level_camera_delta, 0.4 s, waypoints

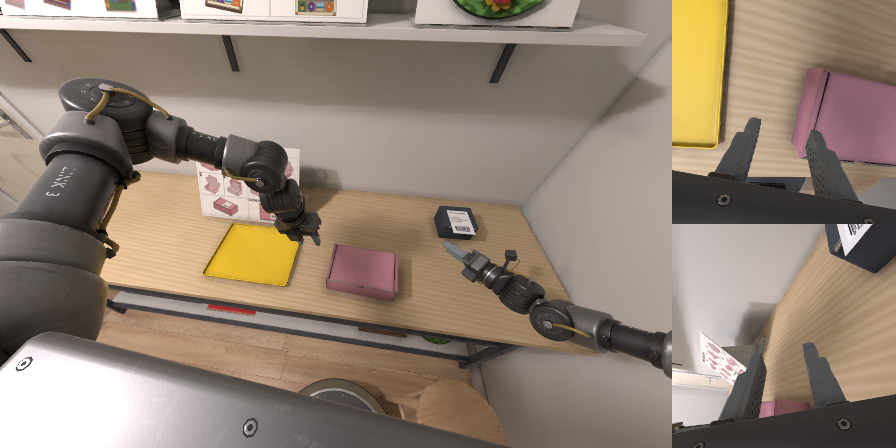R 360 586 412, -50 22 84, 56 82 11, 36. L -81 538 405, 20 97 13, 96 -17 -22, 44. Base. Head 11 49. Camera 701, 0 75 66, 100 0 0

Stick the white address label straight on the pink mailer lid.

R589500537489533548500 L500500500
